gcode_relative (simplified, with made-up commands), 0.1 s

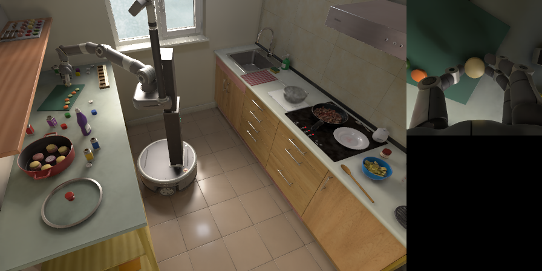R 817 -275 43, 19 8 -98, 40 -92 1, 44, tips 0 -34 176, 30 30 177, 0 34 178, -30 101 174. Base. Camera -294 1589 1122, -3 -73 -68, -100 4 0

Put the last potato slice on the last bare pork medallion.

G91 G1 X-2.4 Y16.9 Z5.3 A0.1 B-1.4 C0.0 S29.1
